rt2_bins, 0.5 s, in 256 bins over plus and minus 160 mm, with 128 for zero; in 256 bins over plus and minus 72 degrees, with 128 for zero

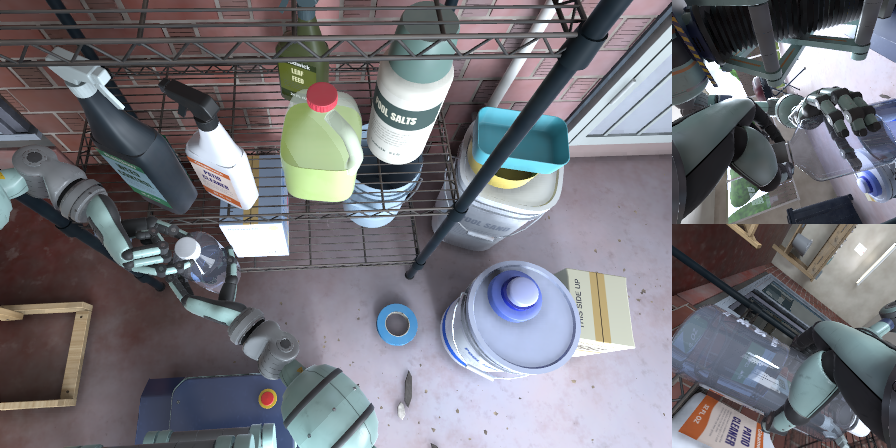R 498 -28 92, 99 16 0, -16 99 0, 63, tips 14 2 125, 21 79 125, 5 80 125, -13 82 122. L 489 -25 188, 10 -92 -38, 99 11 -1, 9, tips 14 -36 122, 14 -77 125, 6 -45 62, -10 -44 56. Camera 261 -227 793, 38 -6 -92, -6 -100 4

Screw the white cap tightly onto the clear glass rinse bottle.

0 128 128 128 128 128 128 128 128 128 128 128 128 128 128 128 128 128 128 128 129 128 128 128 128 116 255 128 129 129 128 128 128 128 128 128 128 128 128
